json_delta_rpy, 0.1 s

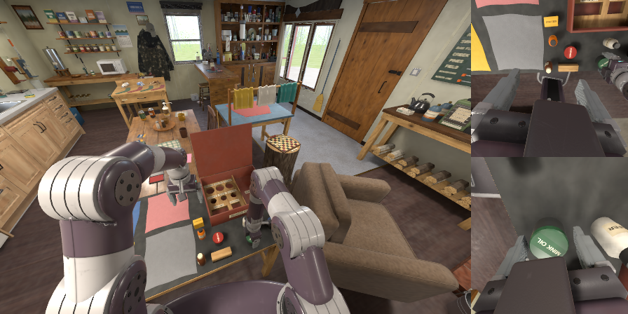R 389 -144 32, 0 0 -100, 97 22 0, 76. L 433 132 357, 0 0 -100, 0 -100 0, 94. Base. Camera 28 -11 898, 77 -10 -63, -13 -99 0

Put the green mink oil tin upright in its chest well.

{"right": {"position": {"x": -0.3, "y": 0.3, "z": -0.6}, "rotation": {"roll": 0.0, "pitch": 0.0, "yaw": 0.3}}}
